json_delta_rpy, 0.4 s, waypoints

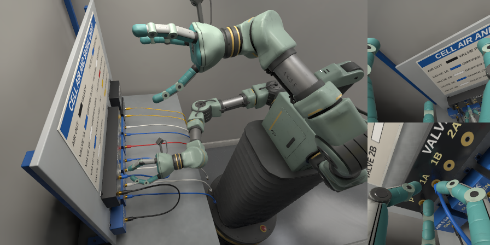R 737 40 1087, 99 0 -13, -13 1 -99, 26, tips 0 -21 146, 18 11 146, -18 10 146. L 655 42 1535, 98 0 -17, 0 -100 0, 142, tips 0 82 147, 71 -41 147, -71 -41 147. Base. Camera 676 392 1732, -20 -64 -74, -97 21 8

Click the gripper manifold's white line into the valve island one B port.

{"right": {"position": {"x": -60.6, "y": -5.3, "z": 56.1}, "rotation": {"roll": 19.0, "pitch": 19.4, "yaw": 4.4}, "grip": 0.19, "thumb": {"thumb_x": 0.0, "thumb_y": 0.4, "thumb_z": 0.0}, "index": {"index_x": 0.2, "index_y": 0.0, "index_z": 0.0}, "middle": {"middle_x": 0.7, "middle_y": 0.1, "middle_z": 0.2}}, "left": {"position": {"x": -0.1, "y": 0.0, "z": 0.1}, "rotation": {"roll": 0.1, "pitch": -0.1, "yaw": 0.0}}}
